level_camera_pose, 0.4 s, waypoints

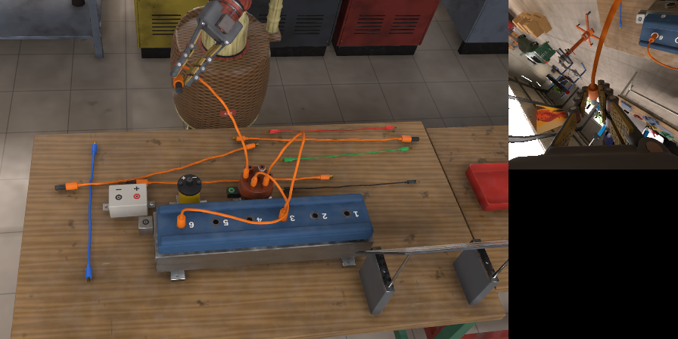R -66 893 969, -51 47 -72, 76 64 -12, 21. Base. Camera 2262, 9 78 62, 99 -11 0
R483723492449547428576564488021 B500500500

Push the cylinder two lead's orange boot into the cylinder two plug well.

R511711488462535414549586513000
